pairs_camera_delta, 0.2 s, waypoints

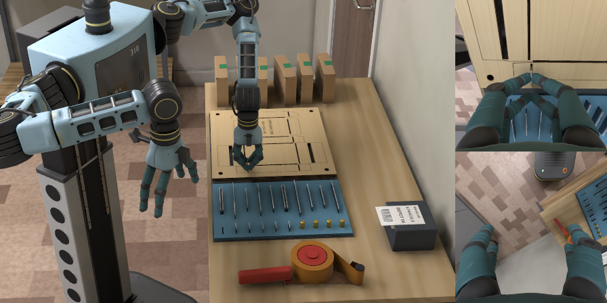R -120 83 1433, 1 82 57, 53 -49 69, 112, tips 19 -66 131, 19 66 131, -19 66 131, -19 -66 131. L 60 33 2048, 2 82 57, 100 -3 2, 0, tips 19 6 130, 19 -6 131, -19 -5 130, -19 5 130. Base. Camera 2056, -2 -82 -57

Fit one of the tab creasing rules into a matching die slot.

R: position x=+0 y=+1 z=+0 rotation rx=+0.0 ry=+0.0 rz=-0.1 | L: position x=-1 y=+5 z=+2 rotation rx=+0.2 ry=-0.2 rz=+0.2 thumb thumb_x=+0 thumb_y=-16 thumb_z=-8 index index_x=+0 index_y=+24 index_z=-15 middle middle_x=+0 middle_y=+24 middle_z=-14 ring ring_x=+0 ring_y=-23 ring_z=-14 | base forward=+0 left=+0 turn_left=-0.1
